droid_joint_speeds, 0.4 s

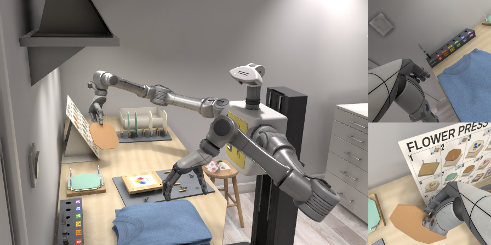R joints 74 64 -44 77 91 -101 87, 711 -369 205, -22 62 -75, 52 -58 -63, 0, tips 17 41 134, 25 57 135, 7 57 135, -11 46 60. L joints 11 84 23 130 82 -91 40, 490 464 230, 0 0 -100, -100 0 0, 104, tips 9 10 133, 25 -112 135, 7 -113 135, -11 -113 131. Torso joints 577. Base. Camera 776 1434 772, -26 -92 -30, -96 26 2

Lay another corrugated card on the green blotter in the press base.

[0.11, -0.37, -0.10, -0.24, 0.12, 0.06, 0.64, 1.00, 0.000, 0.000, 0.000, 0.000, 0.000, 0.000, 0.000, 0.000, 0.000, 0.000, 0.000, 0.000, 0.01, 0.01, 0.00, 0.00, 0.01, 0.00, 0.00, 0.00, 0.000, 0.000, 0.000, 0.000, 0.000, 0.000, 0.000, 0.000, 0.000, 0.000, 0.000, 0.000, -0.004, 0.000, 0.000, 0.000]
